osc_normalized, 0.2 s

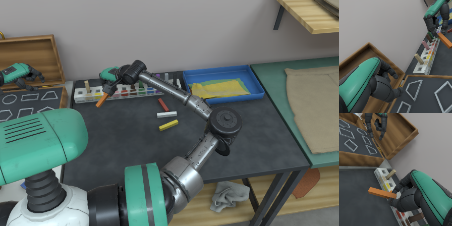R 637 -116 902, 22 16 -96, 75 61 27, 2, tips 17 34 125, 16 58 126, 7 44 67, -10 42 60, -21 40 54. L 695 143 926, 31 -36 -88, -57 67 -47, 12, tips 15 -28 125, 16 -67 126, 6 -43 74, -10 -40 66, -22 -39 59. Base. Camera -183 -200 1593, 69 -13 -72, -18 -98 1

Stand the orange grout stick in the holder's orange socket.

[0.014, 0.009, 0.036, -0.102, -0.133, 0.106, 1.00, 0.000, 0.000, 0.000, 0.000, 0.000, 0.000, 0.000, 0.000, 0.000, 0.000, 0.000, 0.000, 0.000, 0.000, 0.000, 0.000, 0.000, 0.000, 0.000, 0.000, 0.000, 0.75, 0.000, 0.000, 0.000, 0.000, 0.000, 0.000, 0.000, 0.000, 0.000, 0.000, 0.000, 0.000, 0.000, 0.000, 0.000, 0.000, 0.000, 0.000]
